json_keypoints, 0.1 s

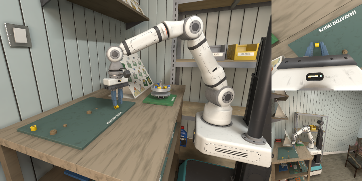R 531 320 885, -1 0 -100, 38 92 -1, 24. Base. Camera 200 888 1117, 37 -89 -26, -93 -38 -2
{"arm": {"points": [531.4, 320.2, 1005.5, 522.1, 299.4, 885.6, 539.0, 340.1, 885.3]}, "base": [0.0, 0.0, 0.000]}

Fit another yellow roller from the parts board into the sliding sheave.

{"arm": {"points": [531.6, 320.3, 1001.2, 522.4, 299.4, 881.4, 538.9, 340.3, 881.1]}}
